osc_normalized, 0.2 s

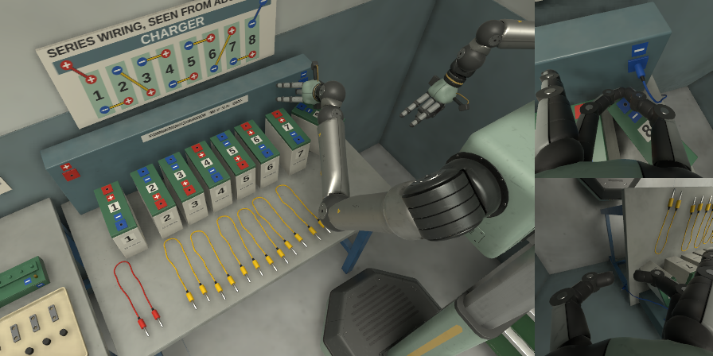R 428 -229 986, 2 35 -94, -2 94 35, 25, tips 0 -22 129, 23 102 129, 0 20 131, -23 103 129. L 737 40 985, 76 -16 -62, -29 -95 -11, 0, tips 0 8 144, 23 -92 138, 0 -3 146, -23 -96 135. Base. Camera -62 697 1918, 48 -31 -82, -52 -86 2

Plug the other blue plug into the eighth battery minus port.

[-0.007, -0.019, 0.002, -0.033, 0.024, -0.021, 0.60, 0.000, 0.000, 0.000, 0.000, 0.000, 0.000, 0.000, 0.000, 0.000, 0.000, 0.000, 0.000, 0.000, 0.000, 0.000, 0.000, 0.000, 0.000, 1.00, 0.000, 0.000, 0.000, 0.000, 0.009, 0.009, 0.000, 0.000, 0.000, 0.000, 0.031, 0.020, 0.000, 0.000, 0.000]
